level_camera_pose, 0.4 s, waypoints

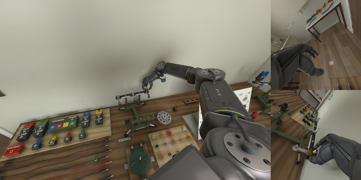R 87 516 563, 0 100 0, -100 0 0, 17, tips 12 18 105, 13 60 106, 5 37 62, -8 34 55, -18 33 50. L -800 431 -71, 0 100 -1, 82 0 57, 44, tips 12 -11 105, 20 -67 105, 6 -68 105, -8 -34 55, -18 -33 50. Base. Head -30 43. Camera 1540, 0 68 73, 100 0 0
R522629391500600500400500500017t500500500i500500500m500500500r500500500l500500500 L300608232500600499582500557044t500500500i500500500m500500500r500500500l500500500 B500500500 E500500

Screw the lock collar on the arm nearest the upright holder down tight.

R521630391501600499405501530000t501508499i500489498m500500499
